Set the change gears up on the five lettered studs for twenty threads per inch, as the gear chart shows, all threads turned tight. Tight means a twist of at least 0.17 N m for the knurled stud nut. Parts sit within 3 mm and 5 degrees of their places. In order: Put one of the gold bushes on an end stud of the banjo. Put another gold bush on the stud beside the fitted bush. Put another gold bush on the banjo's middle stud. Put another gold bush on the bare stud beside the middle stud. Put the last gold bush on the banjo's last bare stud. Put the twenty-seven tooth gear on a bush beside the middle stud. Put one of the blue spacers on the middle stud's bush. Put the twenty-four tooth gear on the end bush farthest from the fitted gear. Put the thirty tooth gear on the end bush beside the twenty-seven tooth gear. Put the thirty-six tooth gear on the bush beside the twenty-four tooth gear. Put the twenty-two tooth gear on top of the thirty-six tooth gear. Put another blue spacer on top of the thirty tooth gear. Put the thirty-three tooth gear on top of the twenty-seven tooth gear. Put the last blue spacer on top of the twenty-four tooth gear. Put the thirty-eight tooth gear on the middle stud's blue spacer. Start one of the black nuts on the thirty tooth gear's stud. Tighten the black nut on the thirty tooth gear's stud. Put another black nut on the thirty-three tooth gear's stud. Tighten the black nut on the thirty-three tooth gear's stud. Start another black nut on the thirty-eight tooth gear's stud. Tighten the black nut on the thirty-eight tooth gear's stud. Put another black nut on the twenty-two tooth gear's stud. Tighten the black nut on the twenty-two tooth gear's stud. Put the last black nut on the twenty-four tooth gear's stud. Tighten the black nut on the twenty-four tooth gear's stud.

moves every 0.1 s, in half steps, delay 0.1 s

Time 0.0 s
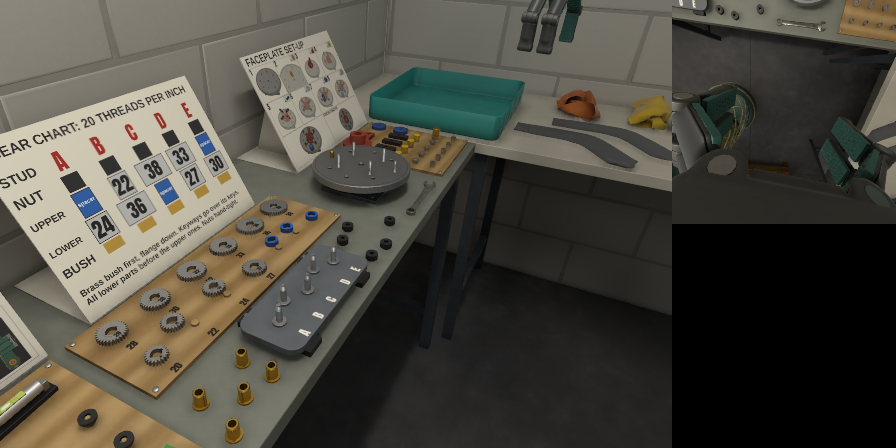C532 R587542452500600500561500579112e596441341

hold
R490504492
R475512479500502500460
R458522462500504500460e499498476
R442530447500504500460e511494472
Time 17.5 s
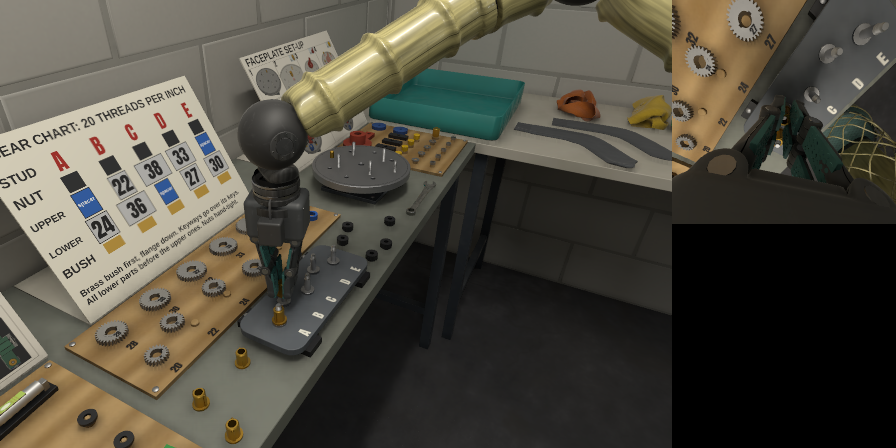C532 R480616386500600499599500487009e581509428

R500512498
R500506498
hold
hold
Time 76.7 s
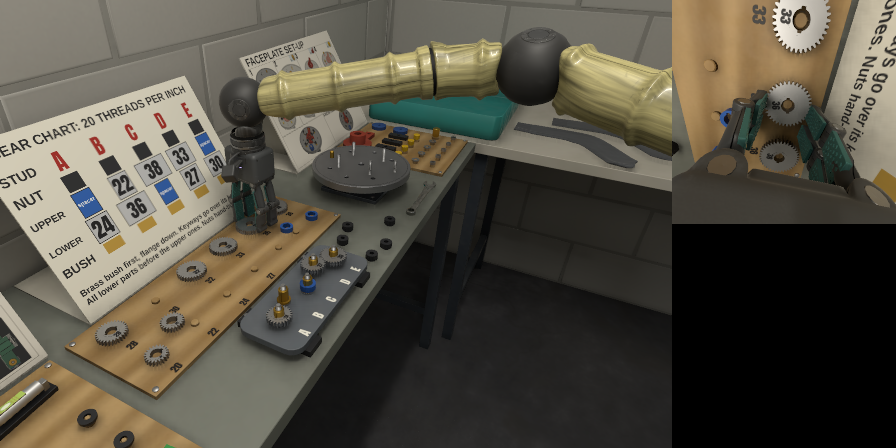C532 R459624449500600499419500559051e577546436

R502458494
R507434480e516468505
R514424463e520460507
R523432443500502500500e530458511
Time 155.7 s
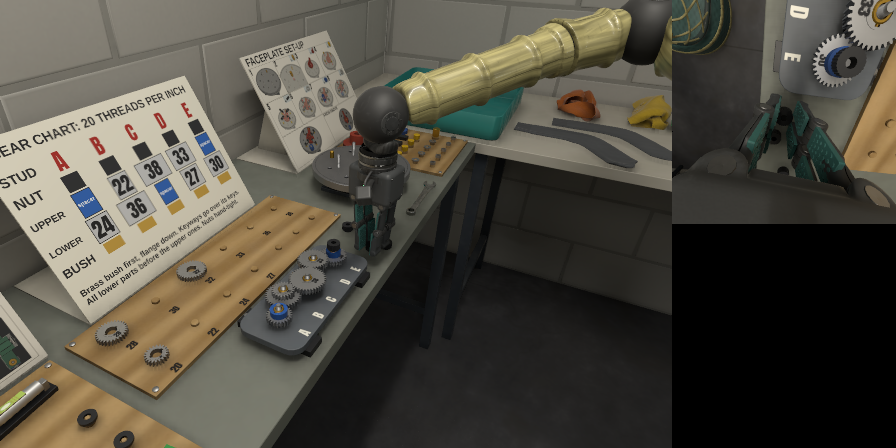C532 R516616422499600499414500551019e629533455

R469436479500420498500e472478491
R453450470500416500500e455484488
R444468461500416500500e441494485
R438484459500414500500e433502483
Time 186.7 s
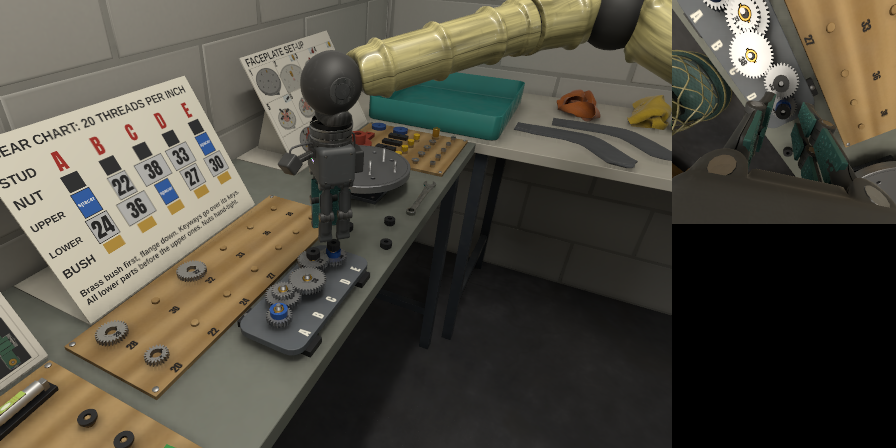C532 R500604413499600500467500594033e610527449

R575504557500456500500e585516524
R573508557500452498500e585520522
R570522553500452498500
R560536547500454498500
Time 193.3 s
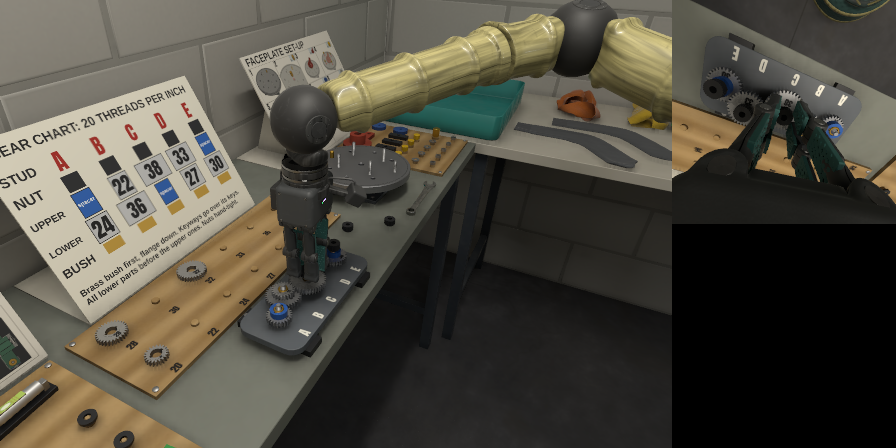C532 R489611393499600500455500411019e596537446

R500504498500602500500e500490498
R500504498500604500500e500490498
R500504498500604500500
R500504498500604500500e498486496
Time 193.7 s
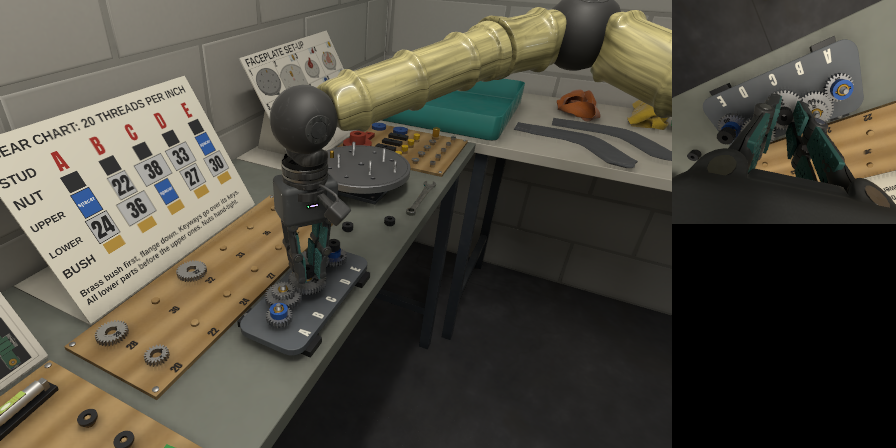C532 R489611393499600500405499469019e596534445

R500504498500604500500e500492498
R500504498500604500500
R498504498500604500500e498486496
R498504498500604500500
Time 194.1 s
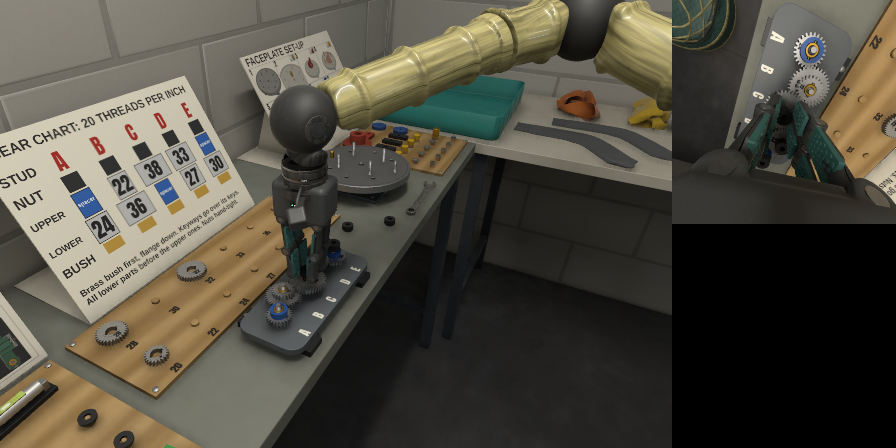C532 R489611393500600500411500546019e595530444

R500504498500604500500e498486496
R500504498500602500500
R500504498500602500500e496484494
R498504498500604500500
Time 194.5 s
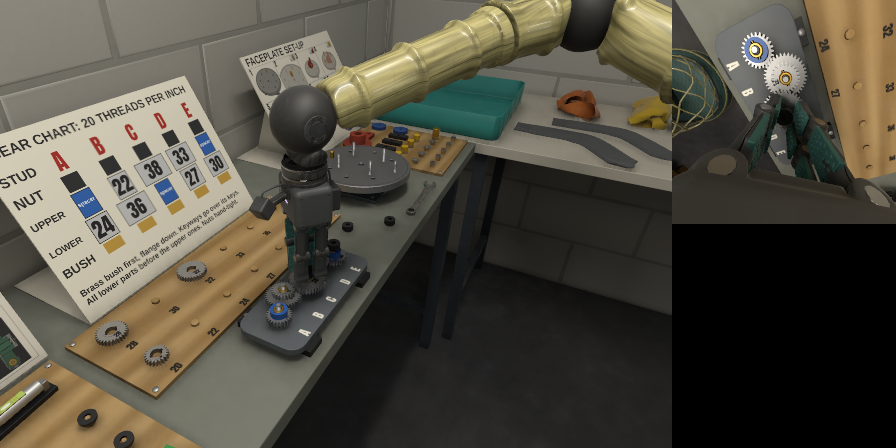C532 R489611393500600500469500595019e595527443

R498504498500604500500e498482494
R498504498500602500500
R498504498500602500500e498480492
R498504498500604500500e496482492
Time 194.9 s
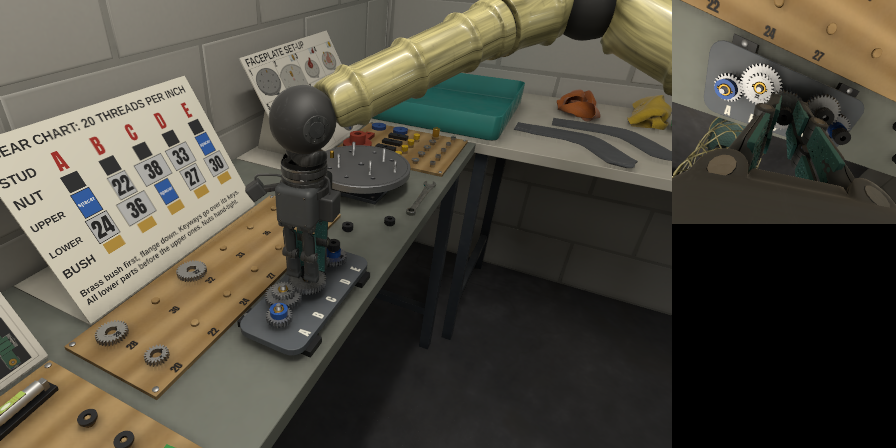C532 R489611393500600499546500589019e594522441

R500504498500604500500e498480492
R500504498500602500500
R500502498500604500500e497472488
R500502498500604500500e496478490
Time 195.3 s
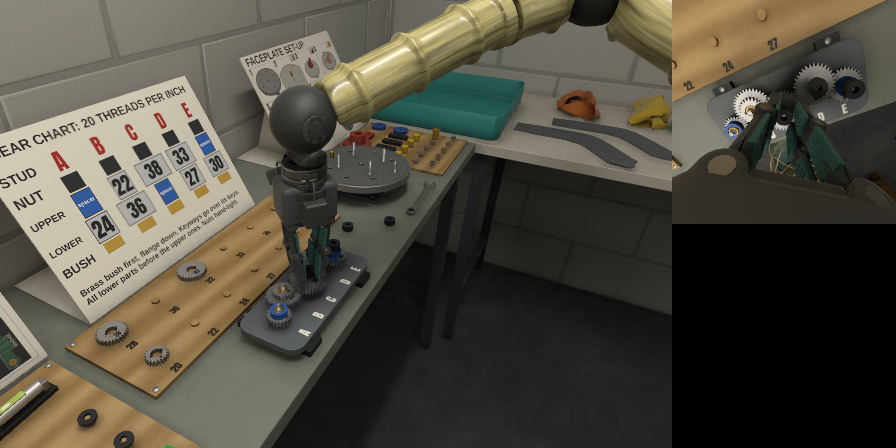C532 R489611393500600499598500520019e593515438

R498502498500602500500e495476488
R498502498500576500500
R498502498500534500500
hold
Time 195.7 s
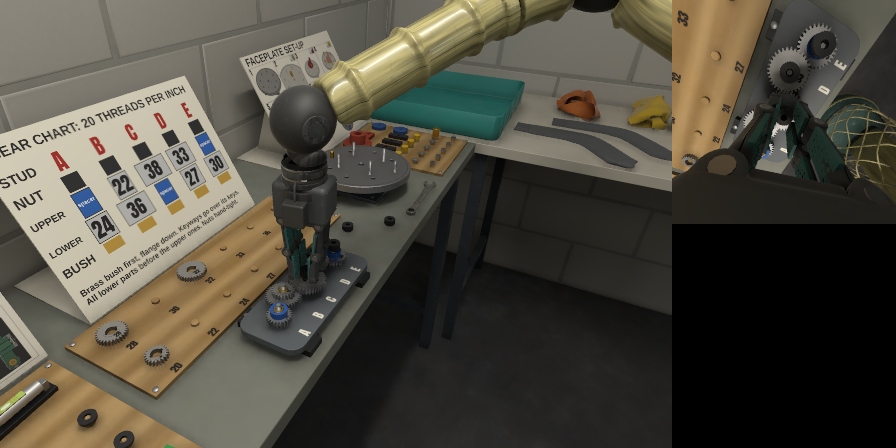C532 R489611393500600499595500468019e593512436

hold
R500502498500500500510
R500502498500500500509
hold
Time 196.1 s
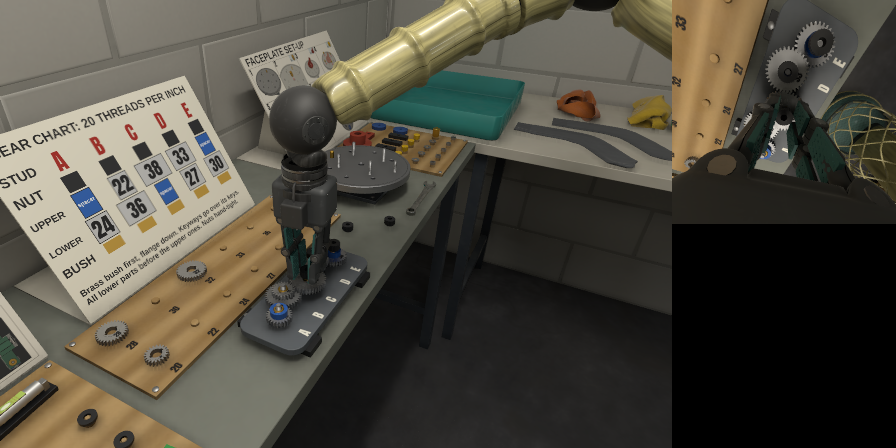C532 R489612393500600499594500467028e593511436

R500500500
R500500500500490500500
R500500500500450500500e504518510
R500500500500412500500e503530514
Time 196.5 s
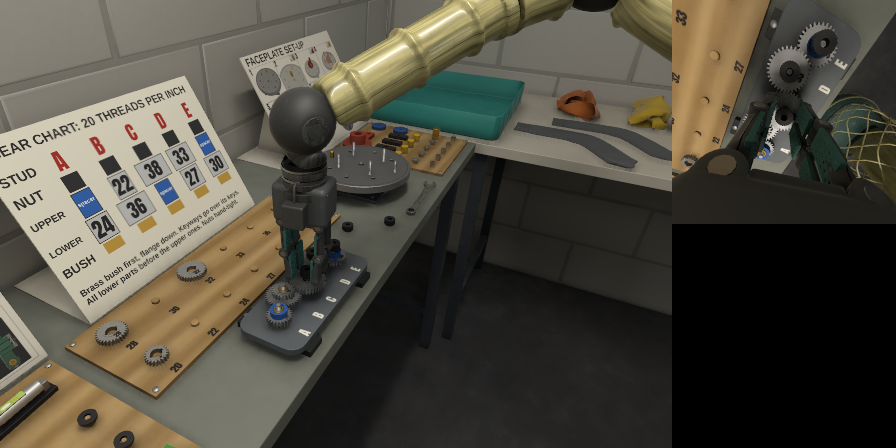C532 R489612392500600499597500475028e592511436

R500500500500400500500e505530514
R500498498500398500500
R500498498500396500500e503526512
R498500500500398500500
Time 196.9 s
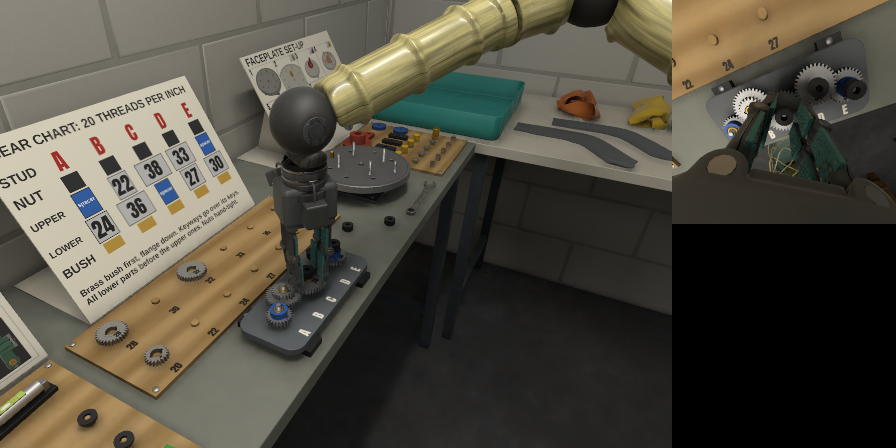C532 R489611392500600499587500549028e594517439

R500502500500398500500e504526510
R500500500500396500500
R500500500500396500500e506524510
R500498498500398500500e504526510
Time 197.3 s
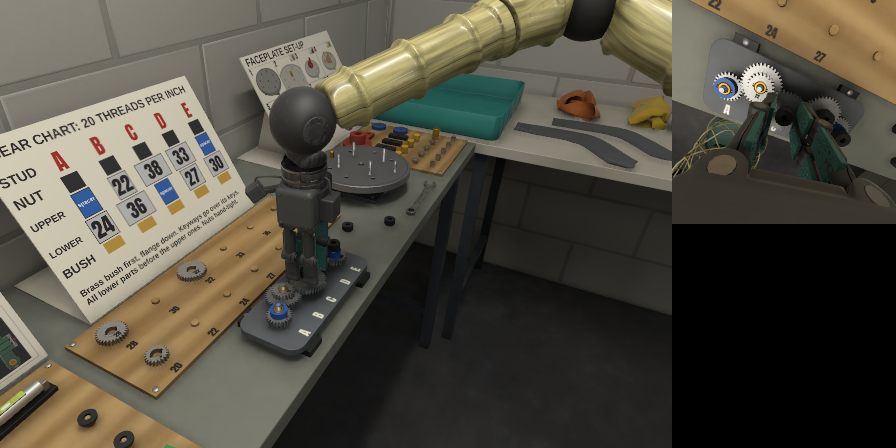C532 R489611393500600499525501597028e594522441

R500500498500398500500
R500500500500398500500e502520506
R500498500500398500500
R500500500500398500500e502520506
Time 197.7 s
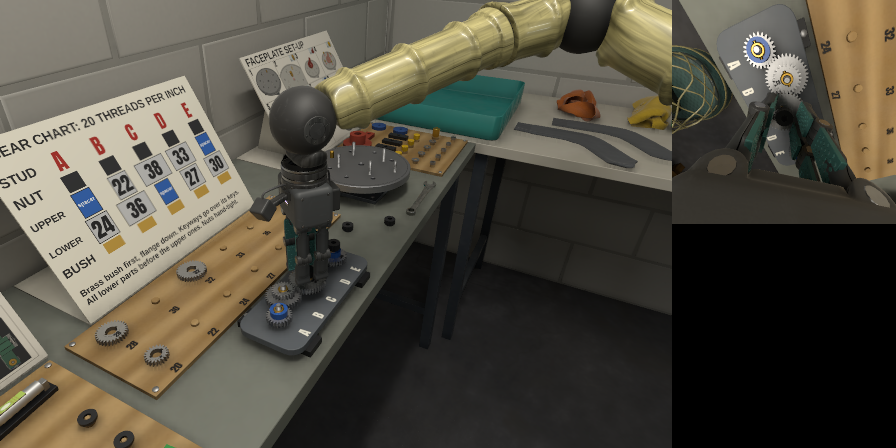C532 R489611393500600499449500586028e595527443

R500500500500400500500
R500502500500402500500e502520506
R500500498500402500500
R500500498500402500500e502516504
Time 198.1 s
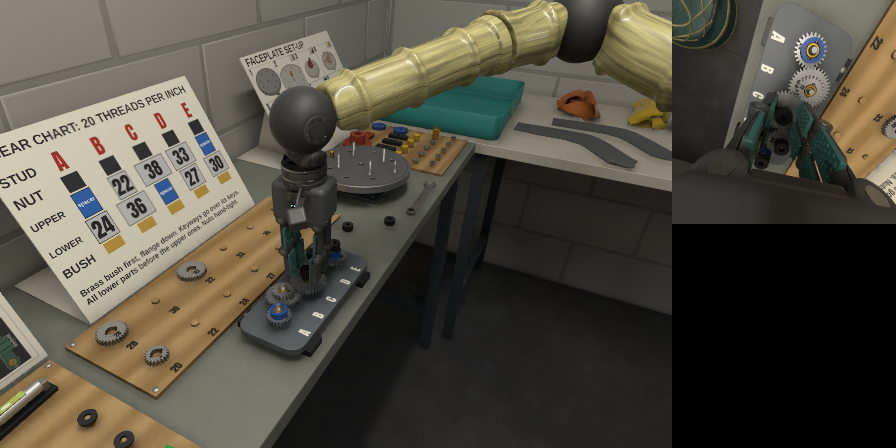C532 R489611393500600499404500526028e595531444

R500498498500402500500e502516504
R500500500500402500500e502516504
R498498500500402500500e502514504
R500500498500402500500
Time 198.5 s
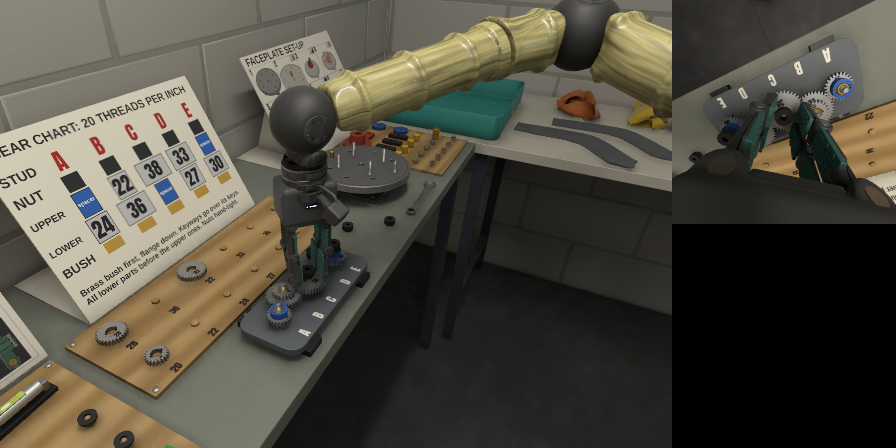C532 R489611393500600499412499453028e596534445

R500500498500402500500e502514504
R500500500500402500500
R500500500500402500500e500512502
R500500500500402500500e504516504
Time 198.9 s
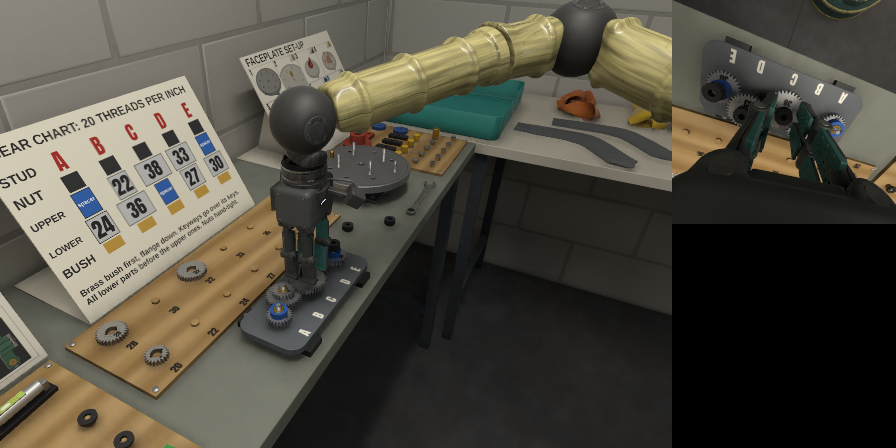C532 R489611393500600500468500405028e596537446

R500500498500410500472
R500500500500448500500
R500498500500484500500
hold
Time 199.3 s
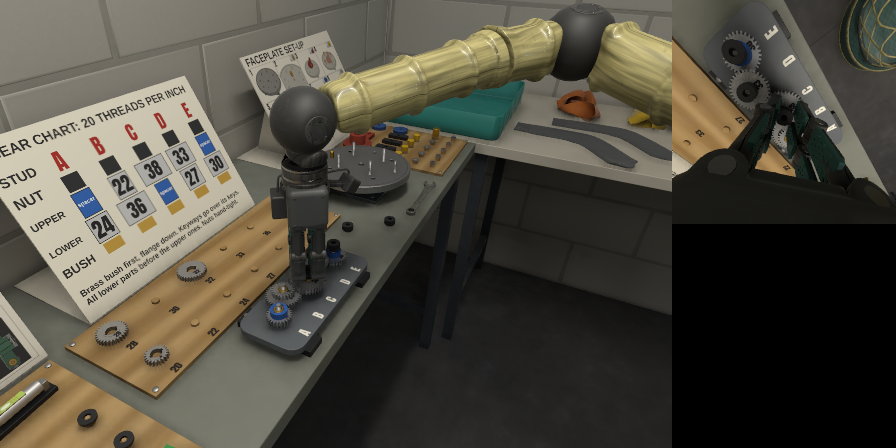C532 R489611393499600500519500402019e596539446

R500498498500510500500e502506502
R500498498500548500500e498504500
R500498498500584500500
R500498498500598500500e500486498
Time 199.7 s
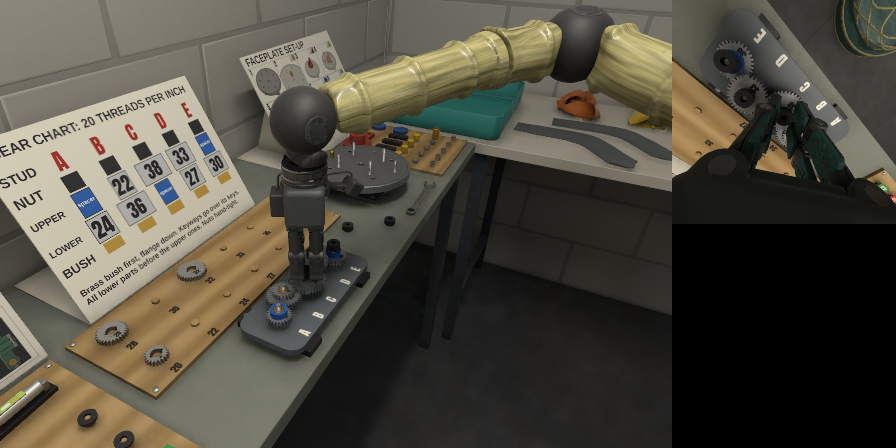C532 R489611393499600500485499401019e596538446

R500498498500600500500
R500498498500602500500e500488498
R500498498500600500500
R500498498500600500500e498486496
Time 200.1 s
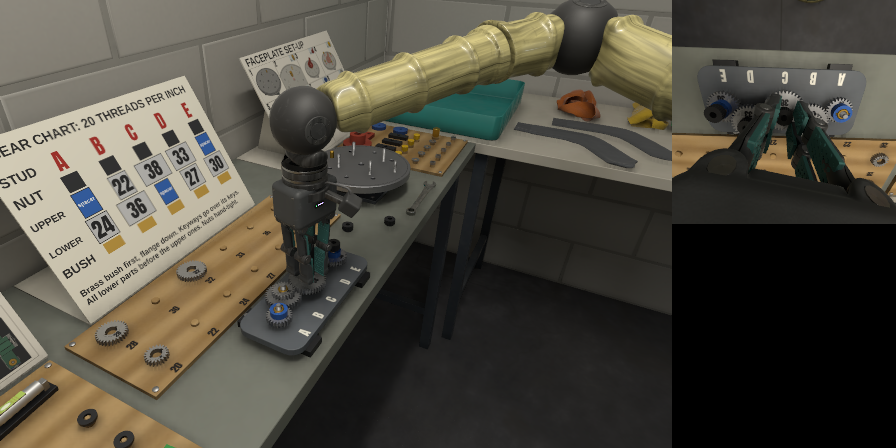C532 R489611393500600499426499433019e596536446

R500498498500602500500e500492498
R500498498500600500500
R500498498500600500500e498484496
R500498498500600500500
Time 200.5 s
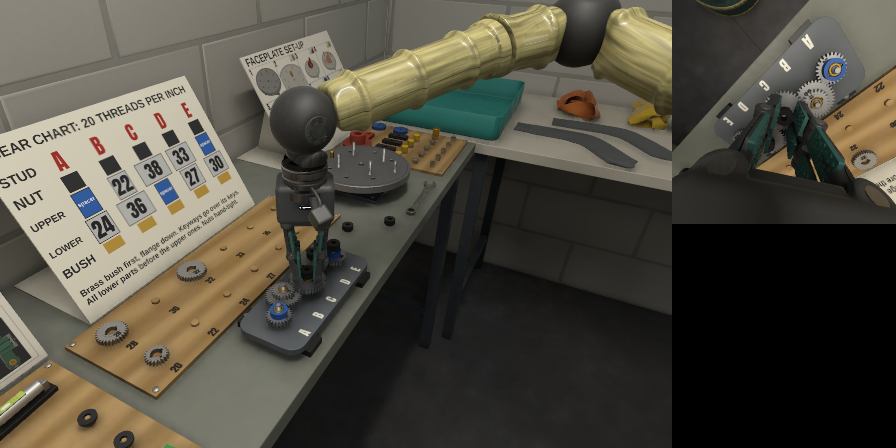C532 R489611393500600499401500513019e595532445

R500498498500600500500e498486496
R500498498500600500500
R500498498500602500500e496484494
R500498498500602500500e498488496
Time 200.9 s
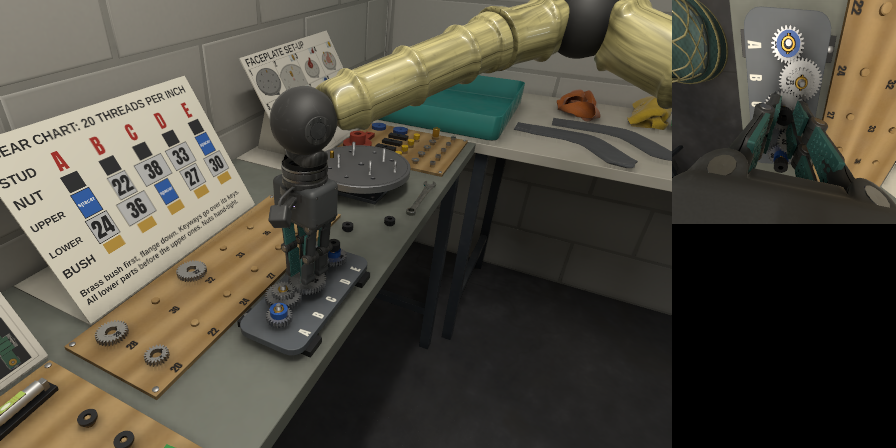C532 R489611393499600499431500573019e595529444

R500498498500600500500
R500498498500600500500e496478492
R500498498500600500500e498484494
R500498498500600500500
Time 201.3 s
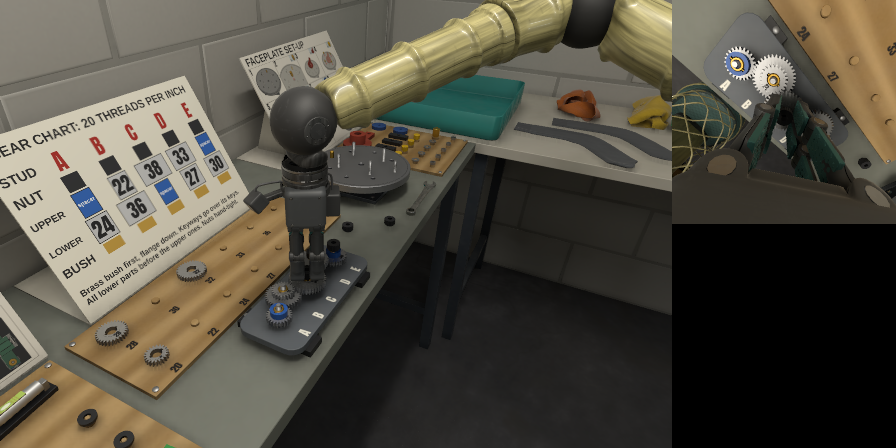C532 R489611393500600499502501600019e595525442

R500498498500602500500e496478492
R498498498500602500500e496480492
R500498498500600500500e496480492
R500498498500600500500
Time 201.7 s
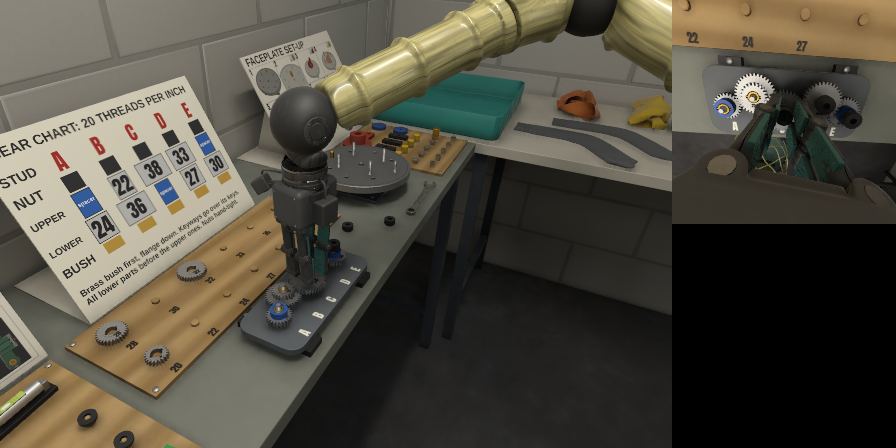C532 R489612393500600499572501570019e594521441

R500498498500600500500e496478490
R500498498500600500500
R500498498500600500500e495474486
R498498498500570500500
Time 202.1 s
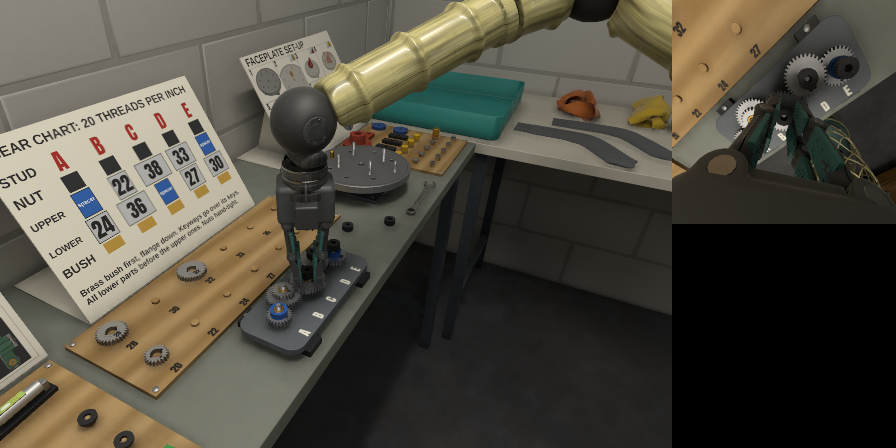C532 R489612393500600499600500500019e593515438

R498498498500528500500
R500498498500506500500
hold
R500498498500500500510
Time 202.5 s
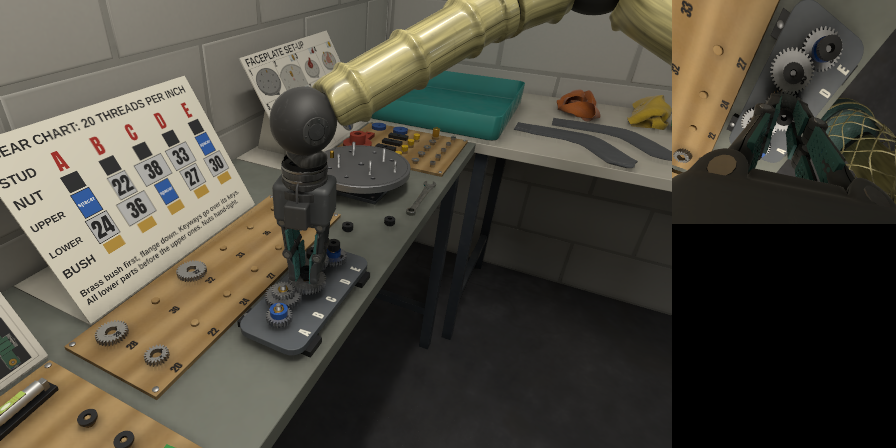C532 R489612393500600499597500477019e593512437

R500498498500498500509
R500498498500498500500
R500500500
hold
R500500500500468500500e502514508
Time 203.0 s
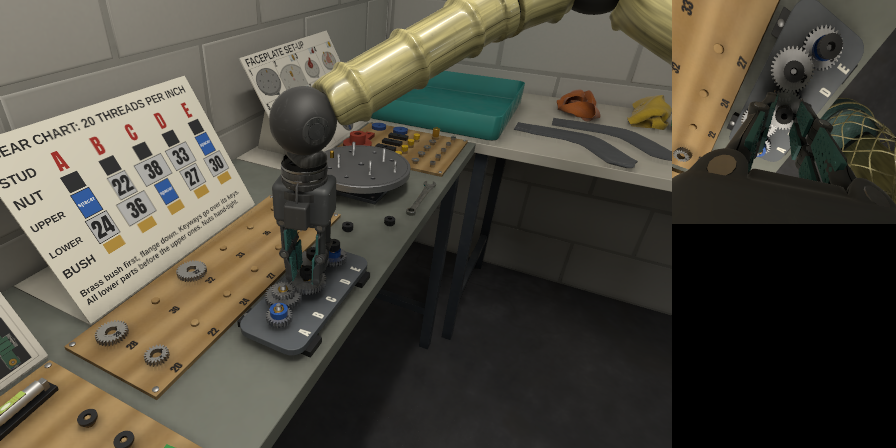C532 R489612392500600499598500478028e593512437

R500500500500426500500
R500500500500404500500e503528512
R500500500500398500500
R498500500500398500500e503528512
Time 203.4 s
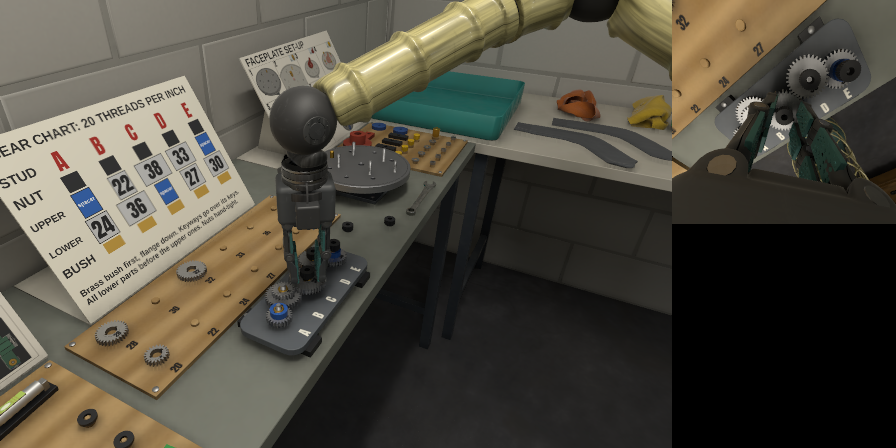C532 R489612392500600499594500534028e594518439

R500500500500398500500
R500502500500396500500e504526510
R500498500500396500500e504526510
R500500498500398500500e502524508
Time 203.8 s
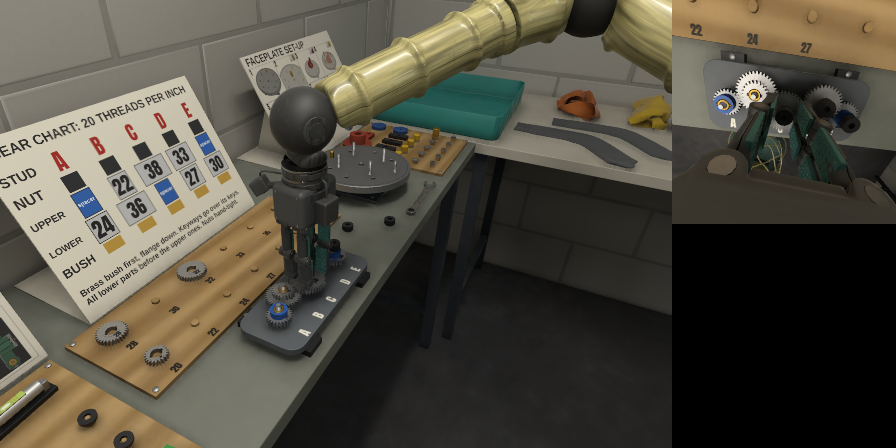C532 R489611393500600499541501591028e595523442

R498500498500398500500e500520506
R500500498500396500500e502518506
R500500500500398500500e502518506
R500500500500402500500e502520506
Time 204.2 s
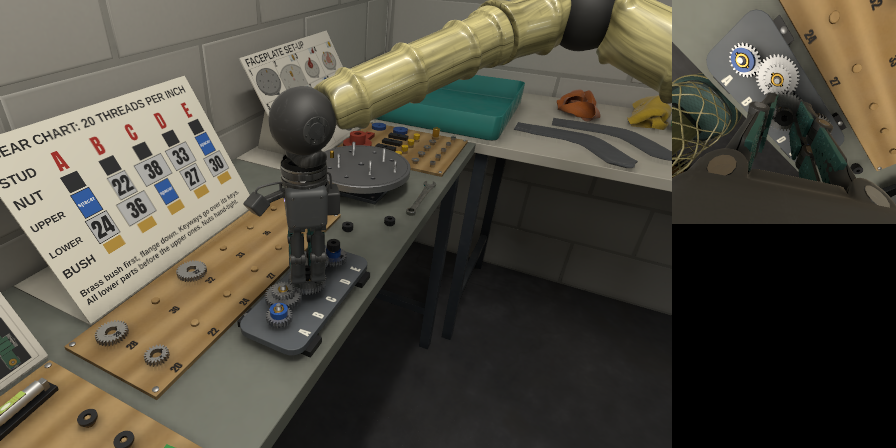C532 R489611393500600499473501596028e595527443

R500500500500402500500e502520506
R500500500500402500500
R500500500500402500500e502514504
R500498498500402500500e502522506
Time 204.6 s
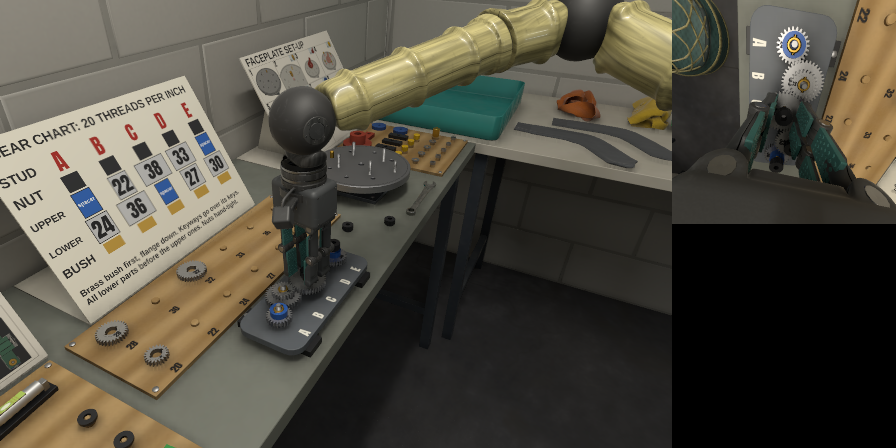C532 R489611393500600499414500551028e595530444

R500500500500402500500
R500500500500402500500e504510504
R500498498500402502500e502516504
R500500498500402500500e502516504
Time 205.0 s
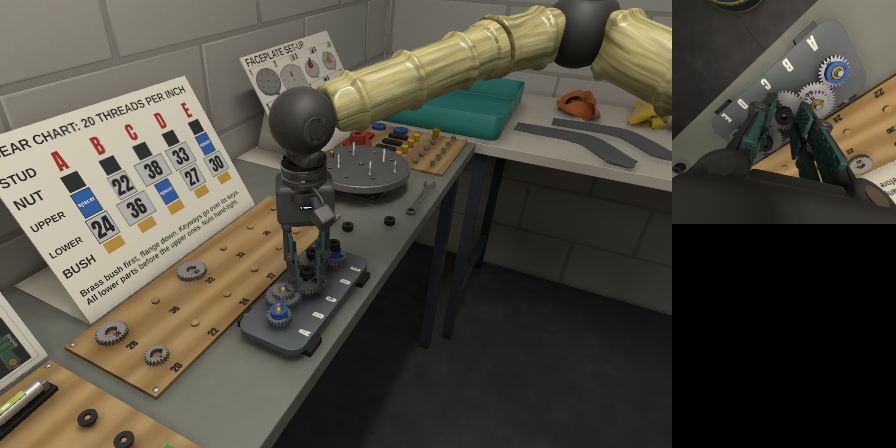C532 R489611393500600499402500478028e595534445

R500502500500402500500
R500500498500402500500e500512502
R500498498500402500500e502516504
R500500500500402500500e502518504
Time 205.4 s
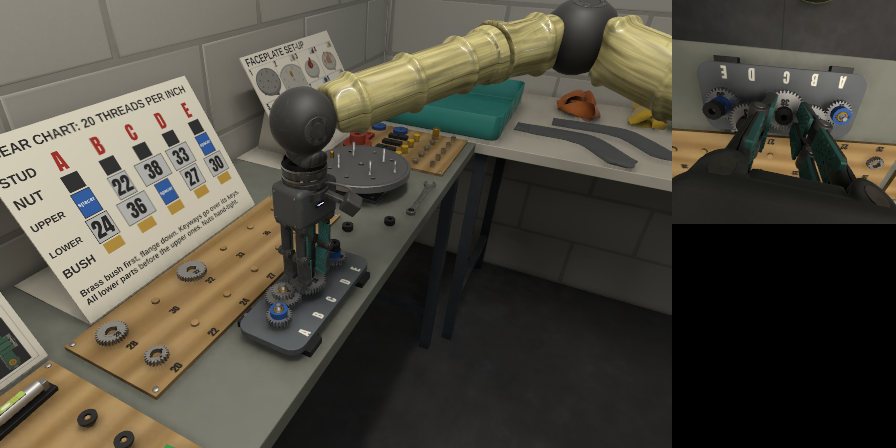C532 R489611392500600500452499412028e596538446

R500500500500402500500
R500500500500402500472e502508502
R500498500500428500500
R500500500500470500500
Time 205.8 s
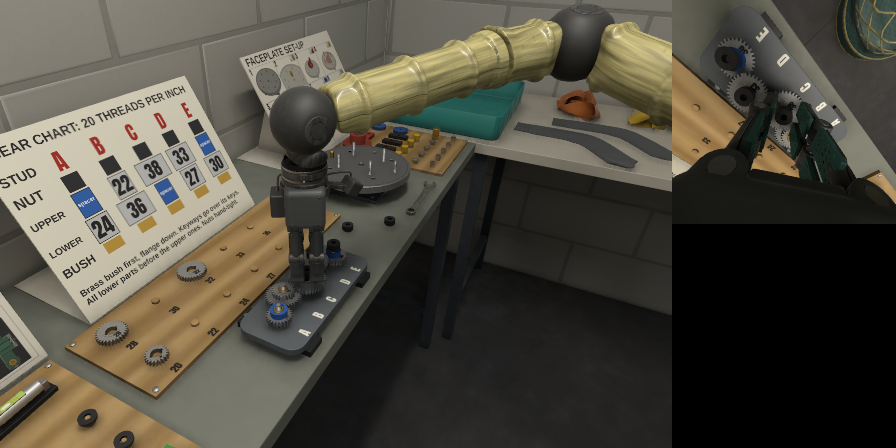C532 R489611393499600500516500401028e596539446

R500500500500494500500
R500500498
hold
hold
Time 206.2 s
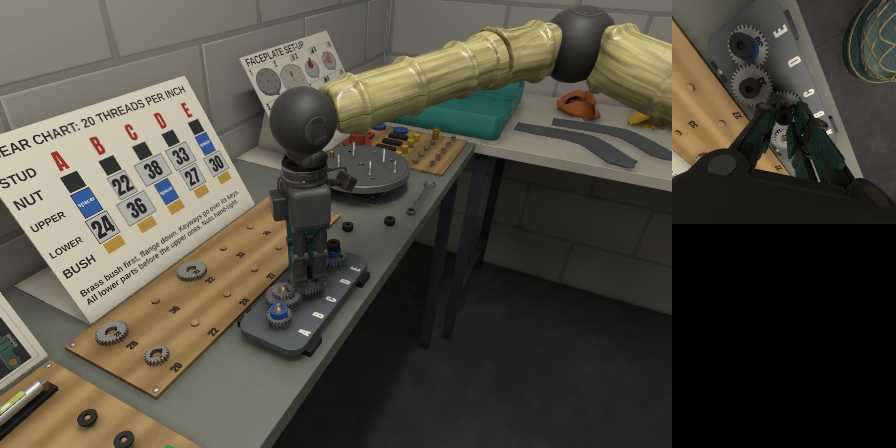C532 R489611393500600500530500405019e596539446

R500500498500528500500e498506500
R500500498500568500500
R500500498500594500500e500488498
R500500498500602500500e500488498
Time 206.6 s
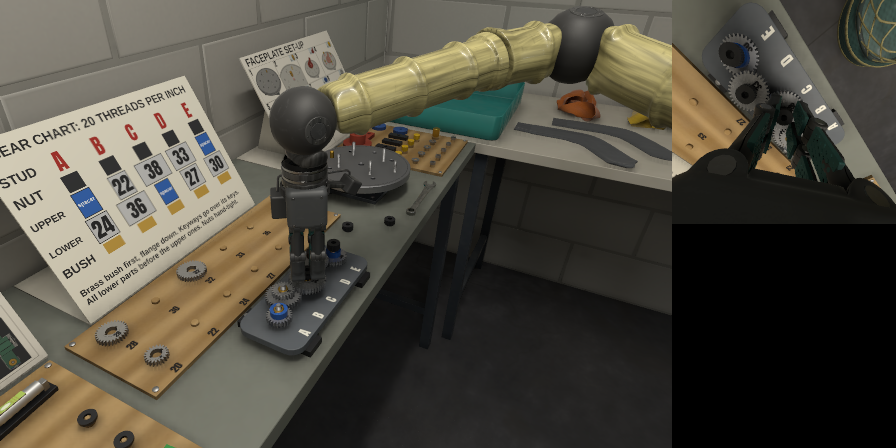C532 R489611393500600500496500400019e596538446

R500500498500600500500e500490498
R500500498500600500500e500488498
R500500498500602500500e500488498
R500500498500602500500e500488498
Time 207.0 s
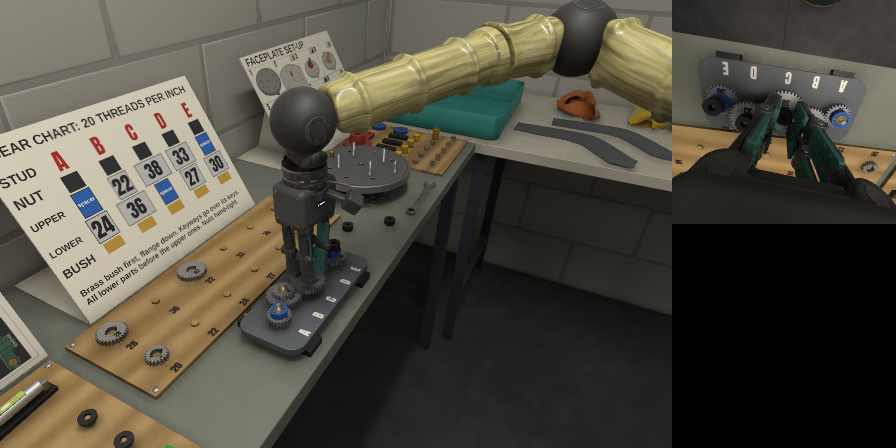C532 R489611393500600499434499425019e596537446

R500500498500600500500e496488496
R500500498500600500500e498486496
R500500498500602500500e498486496
R500500498500600500500
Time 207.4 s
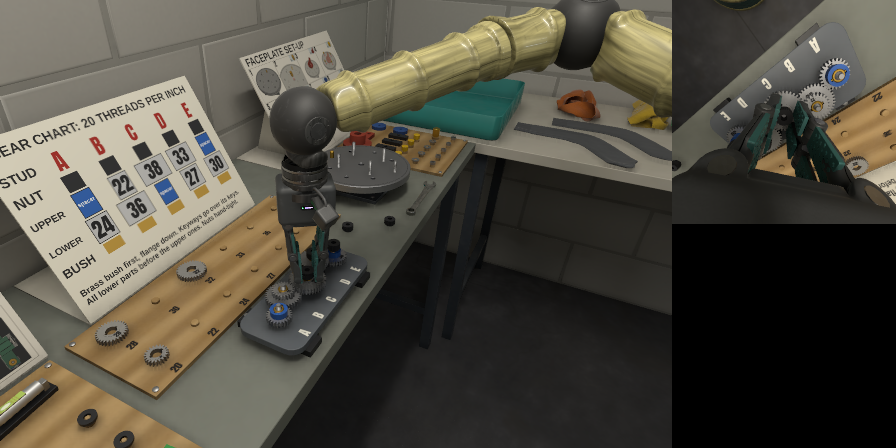C532 R489611393500600499400500493019e596534445

R500500498500600500500e498484496
R500500498500602500500e498488496
R500500500500602500500e498488496
R500500498500600500500
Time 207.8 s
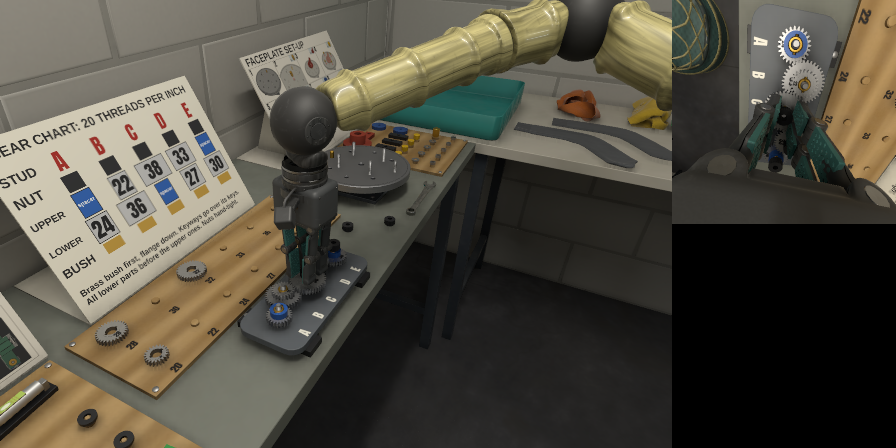C532 R489612393499600499425500566019e595530444

R500500498500600500500e498480494
R500500498500602500500e498482494
R500500498500602500500e498482494
R498500498500600500500e498482494
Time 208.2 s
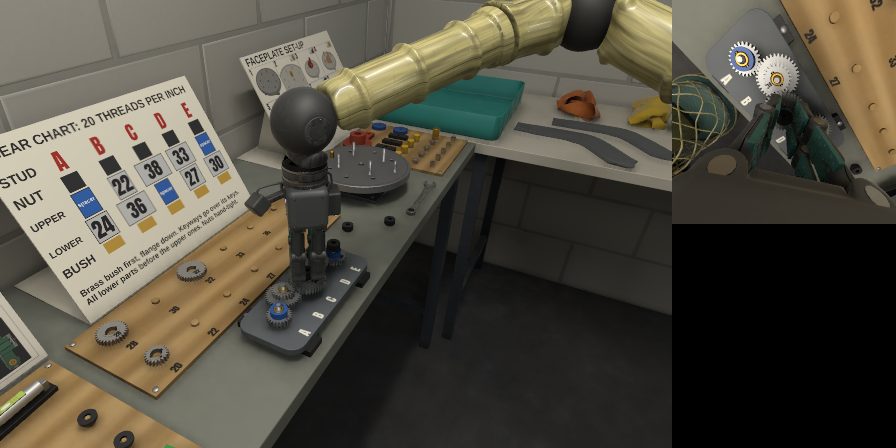C532 R489612393499600499492501600019e595526443

R498500498500600500500e496480492
R498500498500600500500e496478492
R500500498500600500500e498478492
R500500498500602500500e496478490
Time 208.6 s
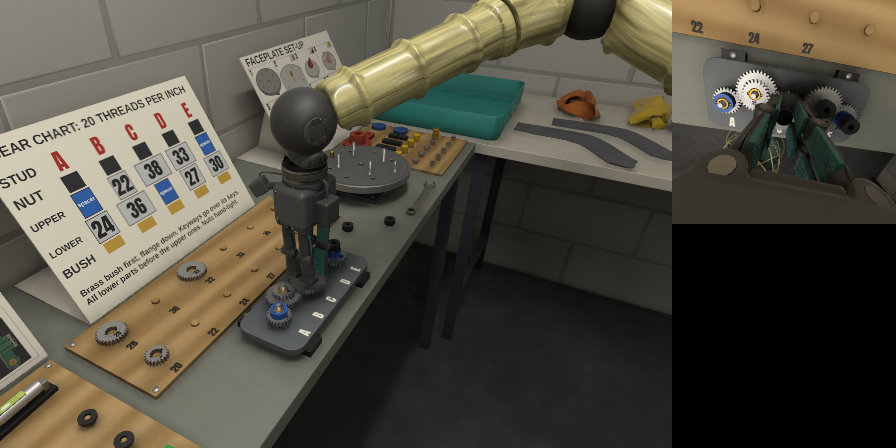C532 R489612393500600499571501570019e594520441

R500500498500582500500
R498500498500540500500
hold
hold
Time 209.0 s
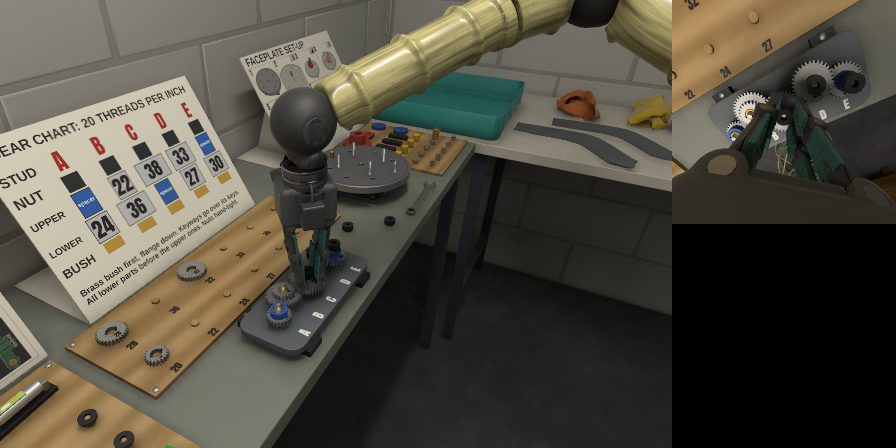C532 R489612393500600500596500530019e594517439

R500498498500500500510
R500498498500500500509
hold
R498500500
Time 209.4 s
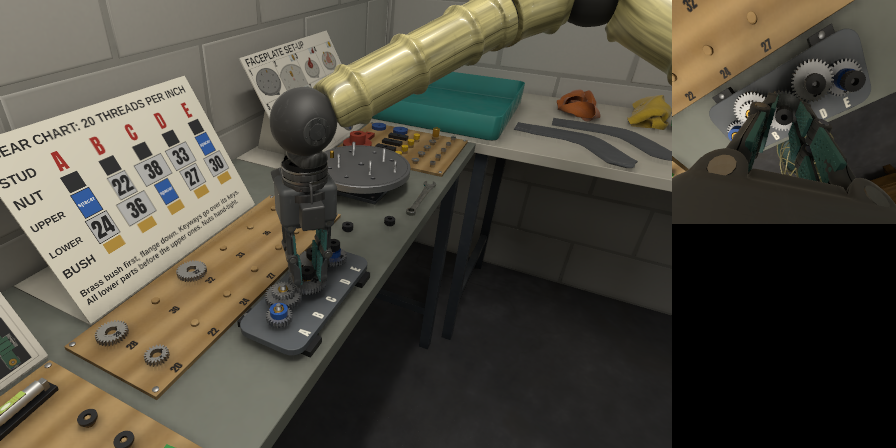C532 R489612392500600500596500529028e594517439

R498500502500494500500
R500500500500460500500e504516508
R500500500500422500500
R502502500500404500500e502526510
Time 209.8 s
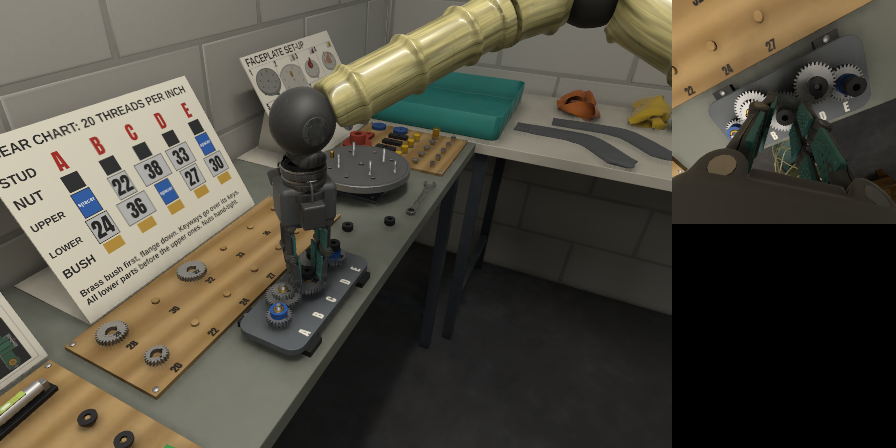C532 R489612392500600499591501542028e594518440

R500498500500400500500e505528512
R500500500500398500500
R500500500500398500500e500520506
R500500498500398500500e502524508
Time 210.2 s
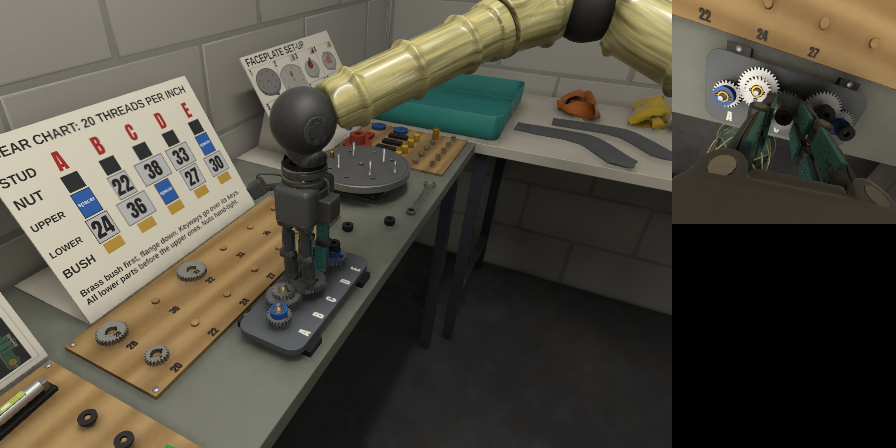C532 R489612393500600499537501593028e595523442

R500500498500400500500e504522508
R500500500500400500500e502520506
R500498500500400500500e502520506
R500500500500400500500
